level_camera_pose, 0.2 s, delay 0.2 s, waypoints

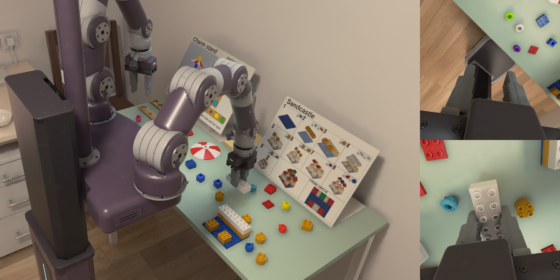R 173 983 1211, 0 100 -1, -78 -1 -62, 30. L -181 733 1362, 0 100 1, 95 0 -32, 41. Base. Camera 1057, 4 56 83, 100 -7 0
R543746553500600499422499438030 L455683591500600501595500468041 B500500500

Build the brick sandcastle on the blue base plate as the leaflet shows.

R539742542500600499422499438000 L455683590500600500595500468041
